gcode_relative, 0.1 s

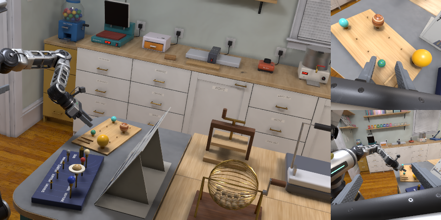R 372 -97 1258, -26 96 -7, 95 27 13, 110. L 391 409 968, 53 51 -68, 70 -72 0, 43. Camera 1536 -969 1826, -45 81 -39, 84 53 13

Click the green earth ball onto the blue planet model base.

T2 G91 G1 X-0.6 Y0.7 Z-0.8 A0.0 B0.0 C0.1 S42.6
